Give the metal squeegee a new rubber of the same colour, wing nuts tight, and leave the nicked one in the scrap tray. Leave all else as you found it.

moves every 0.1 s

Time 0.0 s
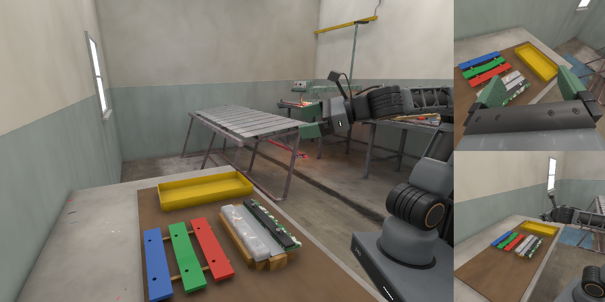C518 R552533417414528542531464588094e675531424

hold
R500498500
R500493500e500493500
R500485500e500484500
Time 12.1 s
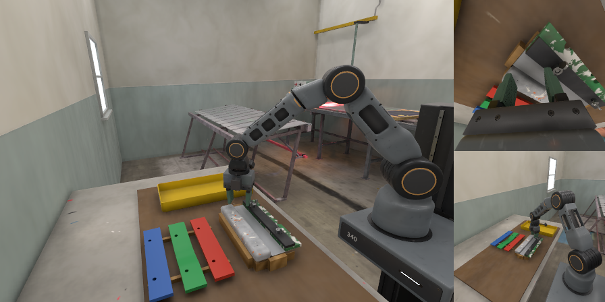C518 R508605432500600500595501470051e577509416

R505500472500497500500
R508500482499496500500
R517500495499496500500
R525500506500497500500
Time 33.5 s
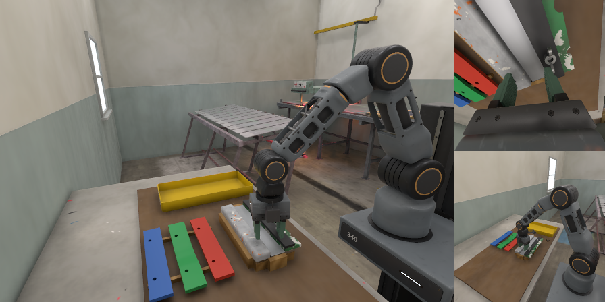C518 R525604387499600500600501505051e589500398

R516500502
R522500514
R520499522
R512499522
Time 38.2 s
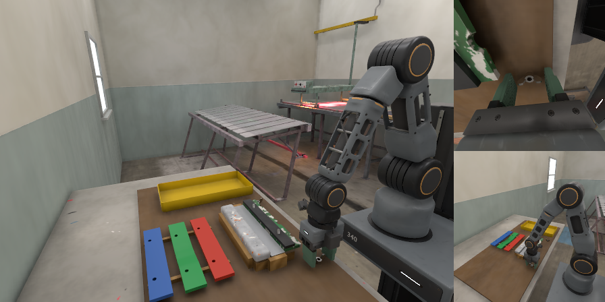C518 R557619380500600500594500535052e598496395

R500493500500500500495
R499484500
R498473502
R496466505
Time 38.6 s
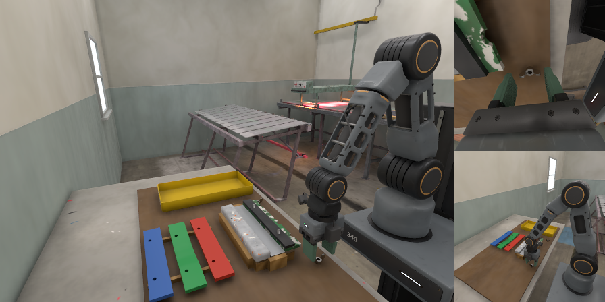C518 R557612380500600500593500536047e605494397

R489470513500500500496
R480479522
R472490530
R467497536
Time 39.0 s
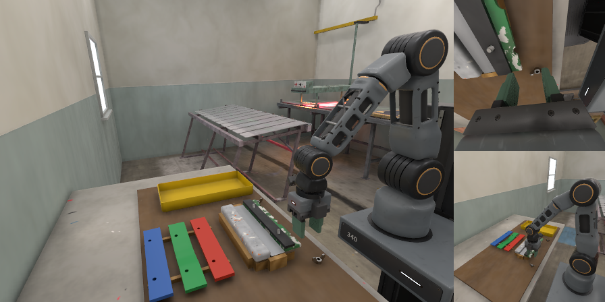C518 R549602389500600499593500535043e608493401

R465500538
R466501538
R467501537
R470501534
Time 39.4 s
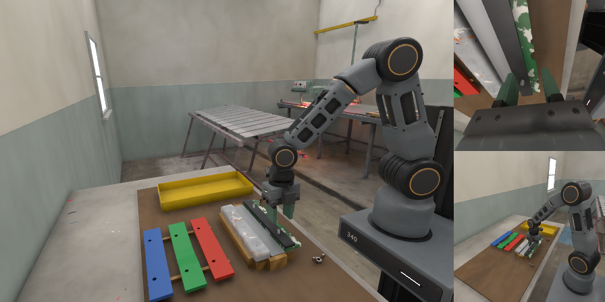C518 R536602404500600499594500535043e598496405

R477501526
R486501516
R493500507
hold
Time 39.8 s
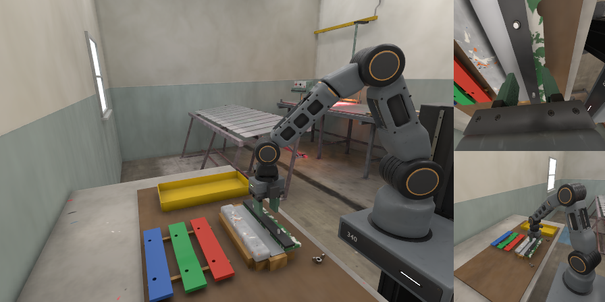C518 R528602414500600499593500536043e592498407

hold
hold
R500503500
R499506500
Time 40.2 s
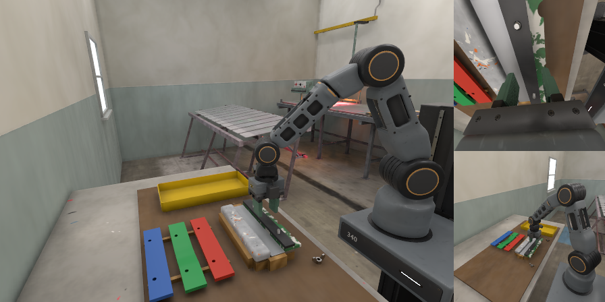C518 R527603414500600500593500536043e592498407

R499510500
R499512500
R500512500
R500511500
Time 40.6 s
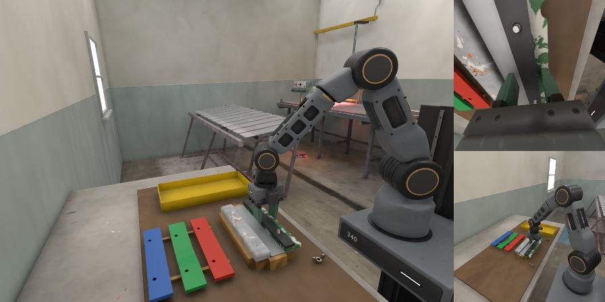C518 R527607414500600500593500536043e589500408

R500509500
R500505500
hold
hold
R500500500500500500494
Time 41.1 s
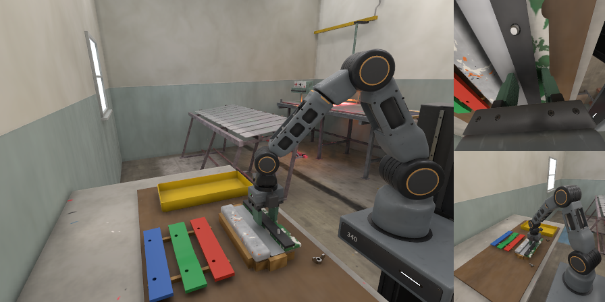C518 R527610414500600500593500536043e587501408

hold
hold
hold
R500500500500500500494
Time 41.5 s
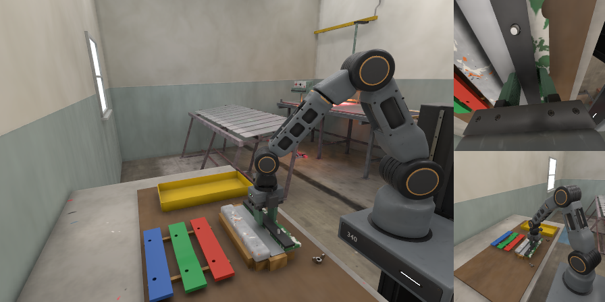C518 R527610414500600500593500536033e587501408

hold
R500500500500500500494
hold
R500500500500500500494
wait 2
R500497500
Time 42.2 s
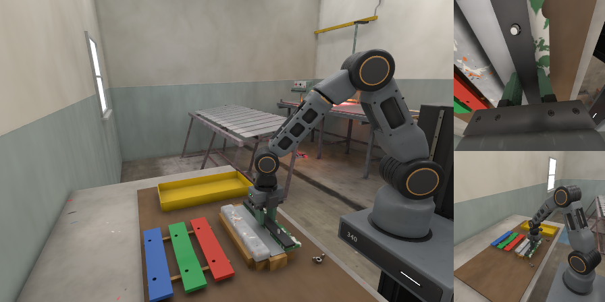C518 R527610414500600500593500535030e587501408

R500494500
R500489500
R500485500
R505485502
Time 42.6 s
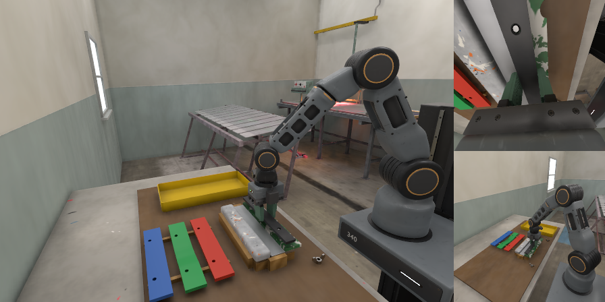C518 R527606414500600500593500536030e590499407

R512487504
R523491509
R533497513
R536505513
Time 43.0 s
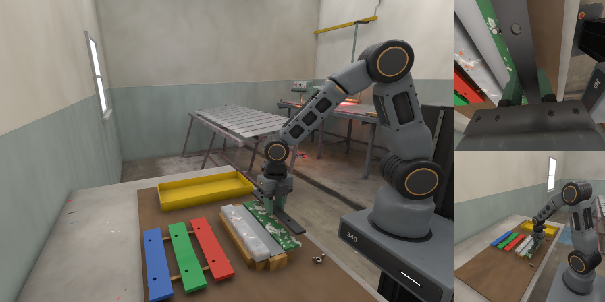C518 R536602418499600500593501536030e599496408

R532514512
R521525508
R510532504
R504532501
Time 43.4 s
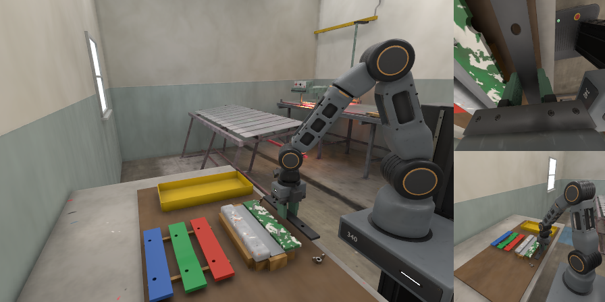C518 R546612421500600500593500535030e598496410

R501527500
R500516500
R500508500500500500513
R500503500
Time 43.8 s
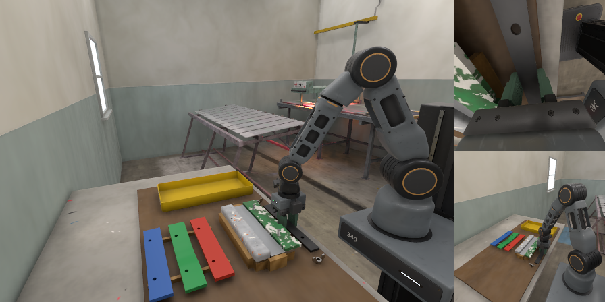C518 R547621421500600500593500536030e591499411

hold
hold
hold
hold
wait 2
